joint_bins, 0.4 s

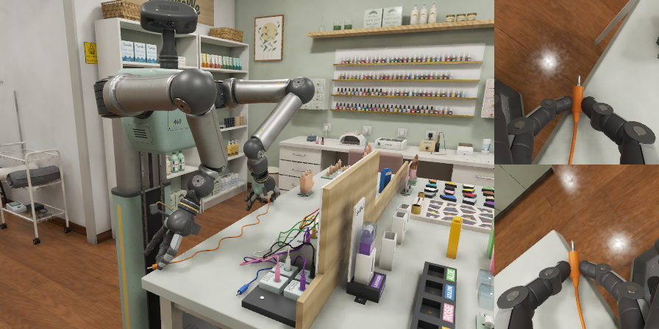R joints 98 14 -141 129 -78 -4 55, 291 -306 863, -11 -60 -79, -84 49 -25, 7, tips 0 -15 145, 23 86 140, 0 9 146, -23 87 140. L joints 98 13 -140 129 -79 -4 55, 290 300 863, -11 60 -79, 84 48 25, 7, tips 0 13 144, 23 -90 139, 0 -11 146, -23 -88 140. Torso joints 768. Base. Camera 915 -890 1323, -51 83 -23, 85 53 1

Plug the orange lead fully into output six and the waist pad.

116 88 113 83 124 182 117 0 128 128 128 128 128 128 128 128 128 128 128 128 117 87 112 83 124 182 117 0 128 128 128 128 128 128 128 128 128 128 128 128 128 128 128 128
